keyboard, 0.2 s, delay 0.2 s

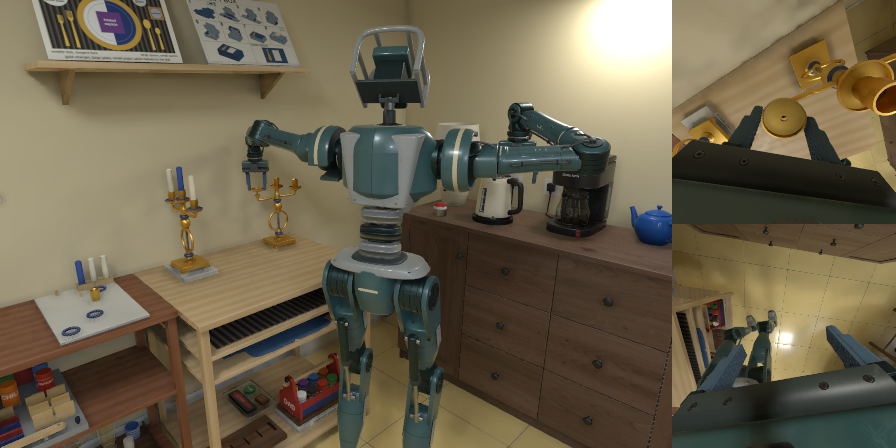R 578 287 1460, 0 100 0, 89 0 -45, 110. L -357 412 1973, 0 100 0, 100 0 0, 58. Base. Camera 696, 0 28 96, 100 2 0

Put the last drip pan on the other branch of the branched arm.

L> d1 f6 x12
